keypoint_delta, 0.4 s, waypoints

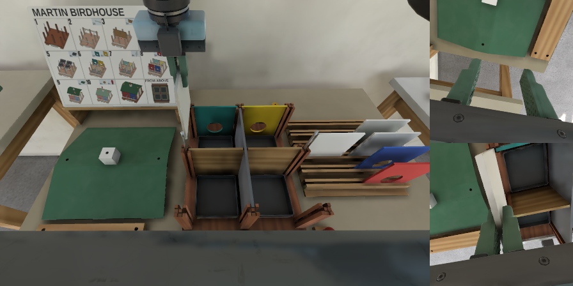R -72 243 329, -1 100 0, 100 1 1, 5. L -410 213 245, -1 100 -1, 2 -1 -100, 50. Base. Head 0 56. Camera 1316, 0 83 57, 100 0 0

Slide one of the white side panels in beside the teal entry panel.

R499512488505501501495500500 L500500500 B500500500
